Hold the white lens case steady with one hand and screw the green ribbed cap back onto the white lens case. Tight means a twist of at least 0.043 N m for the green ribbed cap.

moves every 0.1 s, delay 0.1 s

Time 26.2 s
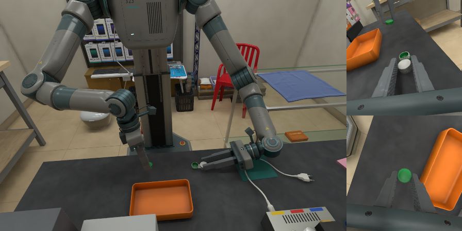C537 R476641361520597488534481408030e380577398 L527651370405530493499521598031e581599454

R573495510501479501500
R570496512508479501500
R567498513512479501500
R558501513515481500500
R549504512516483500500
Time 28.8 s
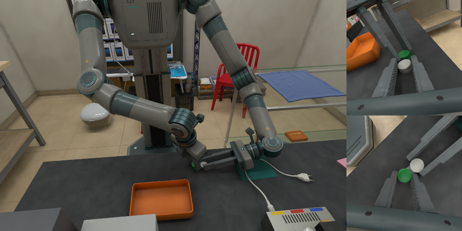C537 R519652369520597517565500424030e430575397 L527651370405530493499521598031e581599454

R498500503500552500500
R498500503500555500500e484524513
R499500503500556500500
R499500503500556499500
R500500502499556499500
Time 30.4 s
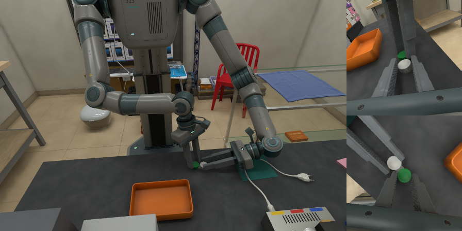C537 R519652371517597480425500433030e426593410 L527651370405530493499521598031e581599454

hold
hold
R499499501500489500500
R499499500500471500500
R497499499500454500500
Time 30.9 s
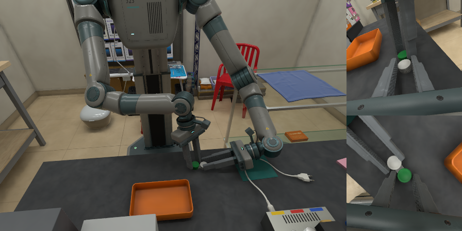C537 R519652371517597481427500431036e426593409 L527651370405530493499521598031e581599454

R497499498500443499500
R497499498501439499500
R498499498501437499500e501474480
R499498498501438499500
R499498498501438499500
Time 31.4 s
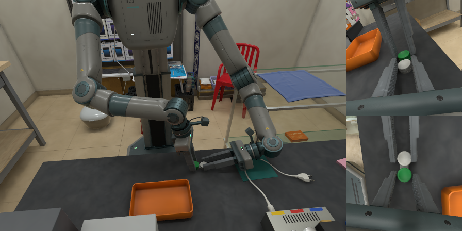C537 R518653370525597498493500400036e421584401 L527651370405530493499521598031e581599454

R500498498500439499500
R500498498500439500500
R500498498500448500500
R500498499500466500500
R499498500500483500492
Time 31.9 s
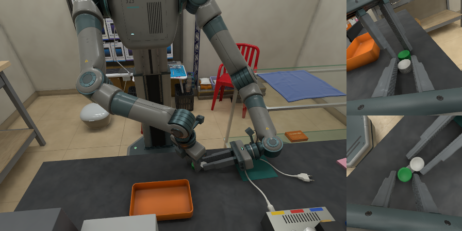C537 R519653369518597518571500429036e432574396 L527651370405530493499521598031e581599454

hold
hold
hold
R498499501500505500500
R498499501500516500497
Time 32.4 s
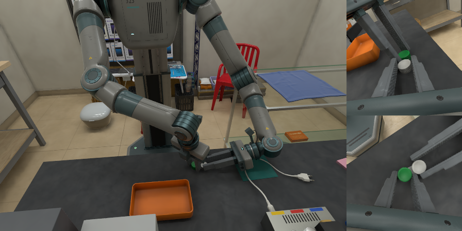C537 R519653369515597521581501441031e435572396 L527651370405530493499521598031e581599454

R498499502500529500500e480514504
R497499503499541500500
R497499503499549500500
R497499503500553500500
R498499504500554499500
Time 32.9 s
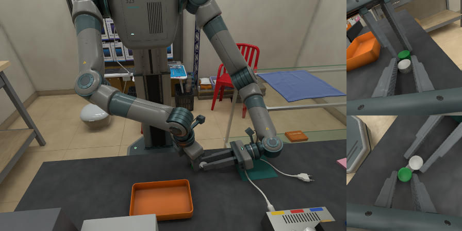C537 R518653369522597513550500414030e427577397 L527651370405530493500521598031e581599454

R498499504500555499500e486524515
R499499504500555500500e494524517
R499499504500556500500e502524519
R500499504500553500500 L500499501
R500499503500547499500
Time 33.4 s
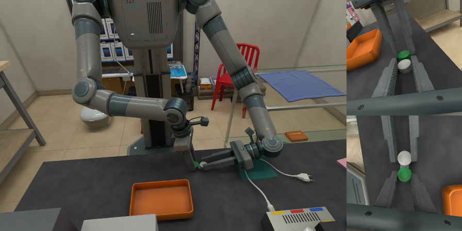C537 R518653371524597494475500403030e421586402 L527651370405530494500521598031e581599453

R500499503500536499500
R499499502500522500500
hold
hold
hold
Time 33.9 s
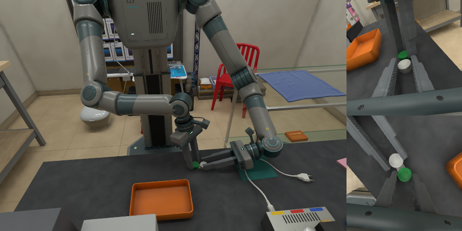C537 R518653371519597483434500425030e424591407 L527651370405529493500521598031e581599454

hold
R499499501500499500506
hold
R499499501
hold
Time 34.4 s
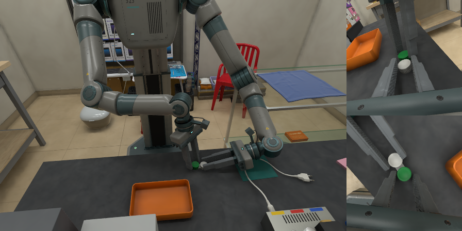C537 R518653371519597483434500425036e424592407 L527651370405530493499521598031e581599454

R499499501499498500500
R499499500500486500500
R498499499500470500500
R498499498500454500500
R497499498500444499500
R498498497501440499500e500476481
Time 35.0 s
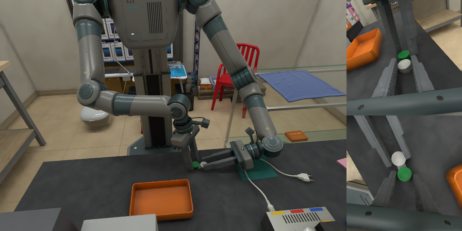C537 R518653371522597488456499410036e422588404 L527651370405530493499521598031e581599454

R499498497501439499500
R500498497501440499500
R501498497500440499500
R501498498500442499500
R501498498500445499500
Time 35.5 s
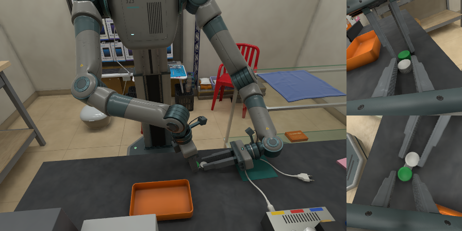C537 R518653369523597510539501408036e425578397 L527651370405530493499521598031e581599454

R500498499500458500500
R500498500500475500492
hold
hold
R498499501500499500497
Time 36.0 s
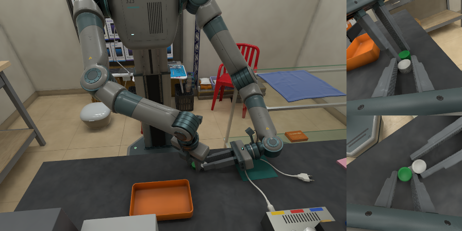C537 R519653369515597521580500440030e435572396 L527651370405530493499521598031e581599454

R498499501500500500500
R498499501500508500500
R498499501500519500500
R497499502500533500500e478515503
R497499503499544500500
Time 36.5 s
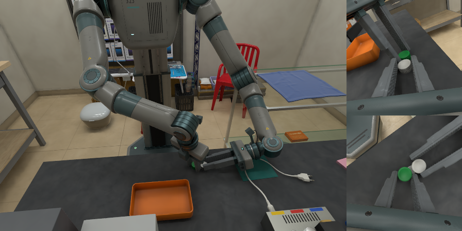C537 R519653369517597520576500435030e433572396 L527651370405530493499521598031e581599454

R497499504500551500500
R497499504500554500500
R498499504500555500500e482522512
R499499504500555500500e489523515
R499499504500555500500
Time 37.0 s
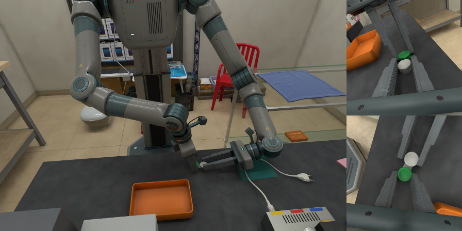C537 R518653370525597504517500402030e422580398 L527651370405530493500521598031e581599454

R500499504500555499500
R500499504500551499500
R500499503500545499500
R500499502500532500500
R500499501500518500500
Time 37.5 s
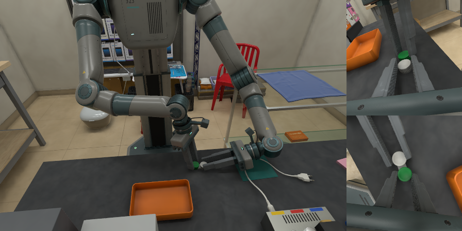C537 R518653371522597486446500416030e422589405 L527651370405530493500521598031e581599454

R499499501
hold
hold
hold
R499499501500500500506
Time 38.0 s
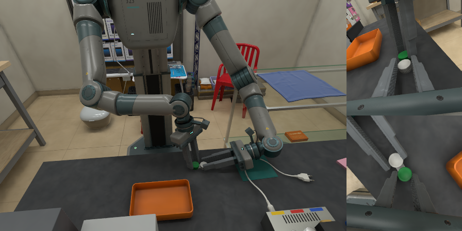C537 R518653371519597483434500425030e424591406 L527651370405530493499521598031e581599454

hold
hold
hold
R499498501500496500500
R499499500500485500500
R498499499500471500500
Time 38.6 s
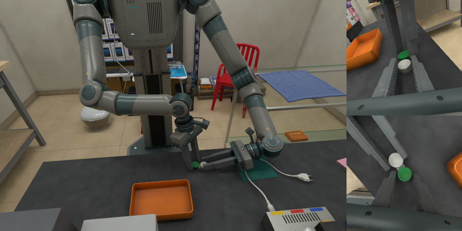C537 R518653371519597484435500424036e424591406 L527651370405530493499521598031e581599454

R497499498500456500500
R497499497500446499500e493479482
R498498497500441499500
R499498497500440499500
R500498497500440499500
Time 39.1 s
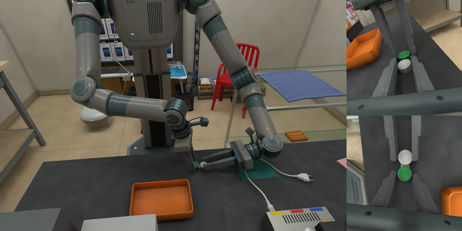C537 R518653370525597499496500400036e420584400 L527651370405530493499521598031e581599454

R500498497501441499500
R500498497501446500500
R501498498500454500500
R500498500500469500500
R500498500500483499492
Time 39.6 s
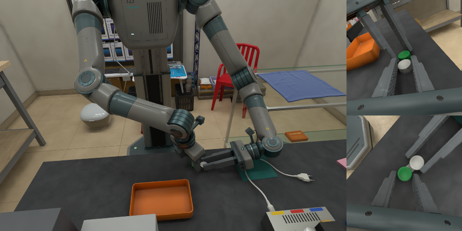C537 R518653369519597517566501425036e429574395 L527651370405530493499521598031e581599454

R499498501
hold
hold
R499499501500502500497
R498499502500513500500e493508503
R498499502499527500500
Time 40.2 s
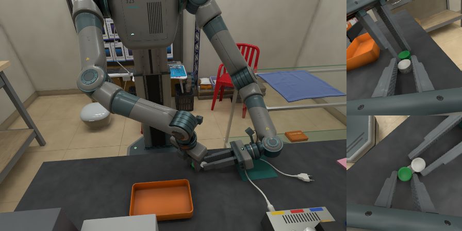C537 R519653369518597519573500431030e432572395 L527651370405530493499521598031e581599454

R497499503499540500500
R497499503500548500500
R498499504500553500500
R498499504500555500500e484522512
R499499504500555500500e491523515
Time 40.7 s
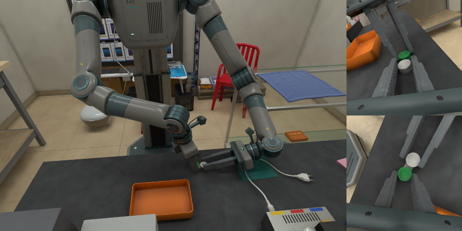C537 R518653370524597507528500404030e423578397 L527651370405530493500521598031e581599454

R499499504500555499500
R500499504500551499500
R500499503500545499500
R500499502500531500500
hold
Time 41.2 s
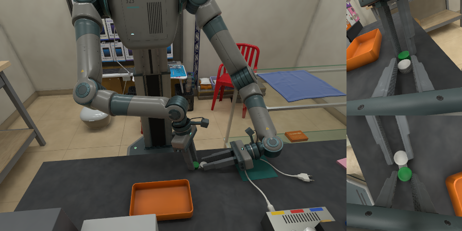C537 R518653371523597489456500410030e421587403 L527651370405530493500521598031e581599454

hold
hold
hold
hold
R499499501500501500512
hold
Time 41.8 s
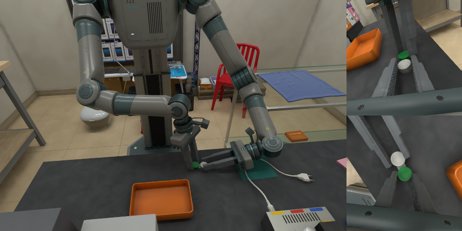C537 R518653371521597486444500417030e422589404 L527651370405530493499521598031e581599454

R499499501
hold
R499493501 L499499501500500499510
R499483501 L499499501500500499507
R498469501500500499507
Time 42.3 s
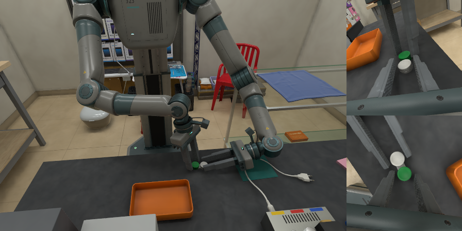C537 R518652371521597486443500418042e422589404 L527651370405530493499521598040e581599454

R496458501 L499499501500500500500
R494449501500500500511 L501494501
R492442501 L505486501
R493449501 L511475501500500500508
R495466501 L515467501
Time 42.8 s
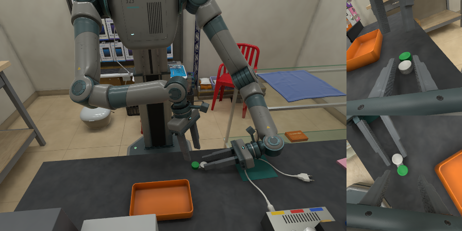C537 R516634371521597485443500418060e420583399 L528649370405530493499520598038e582599454

L518459502500500500520
L522453502
L519457503
L513471502
hold
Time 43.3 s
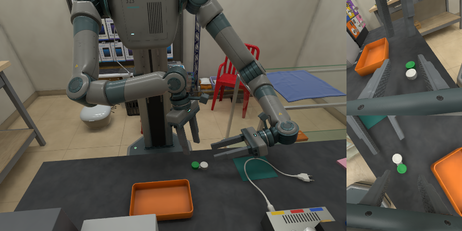C537 R516628371521597486443500418060e420579397 L536633371405531493499520598060e591594458

hold
hold
hold
hold
hold
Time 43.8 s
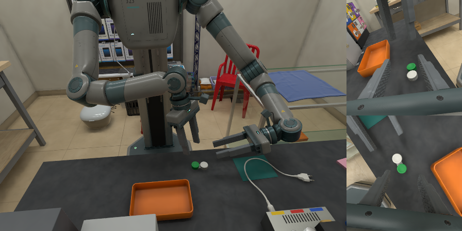C537 R516628371521597486443500418060e420579397 L537631371405530493499520598060e592593459

hold
hold
hold
hold
hold
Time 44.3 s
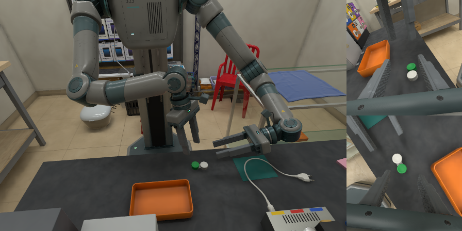C537 R516628371521597486443500418060e420579397 L537631371405530493499520598060e592593459

done
